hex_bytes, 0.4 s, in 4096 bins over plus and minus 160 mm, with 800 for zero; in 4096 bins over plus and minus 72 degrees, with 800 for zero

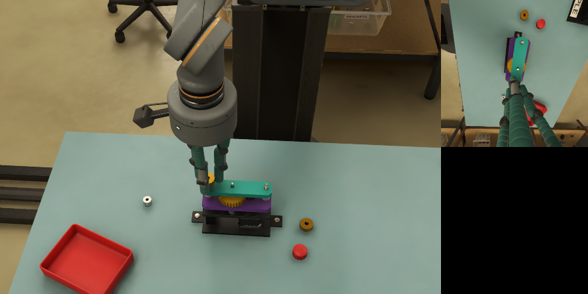R -38 734 560, 0 100 1, 72 1 -69, 23. Base. Camera 857, -2 76 65, 100 2 0

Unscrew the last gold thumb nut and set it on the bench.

8037FD6FE7FF802919DA1800800800
